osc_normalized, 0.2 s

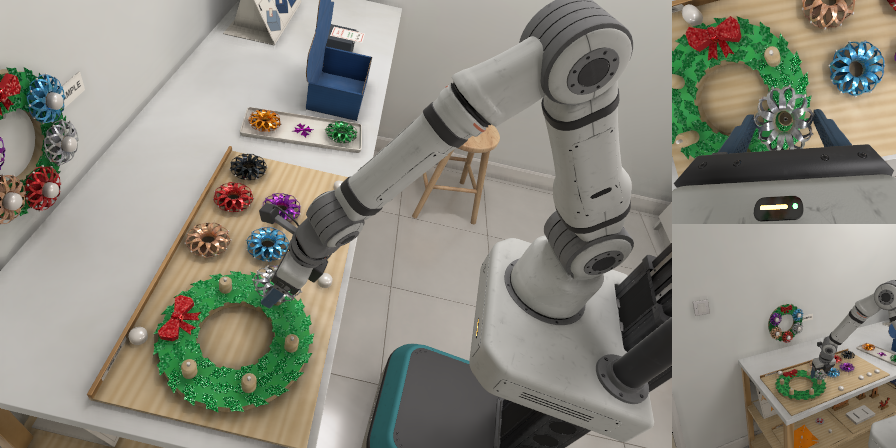R 558 203 888, 36 0 -93, 0 -100 0, 79. Camera 398 684 1591, 11 -69 -72, -94 -30 14

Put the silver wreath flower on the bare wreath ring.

[-0.008, -0.003, -0.046, 0.000, 0.000, 0.000, -0.42]
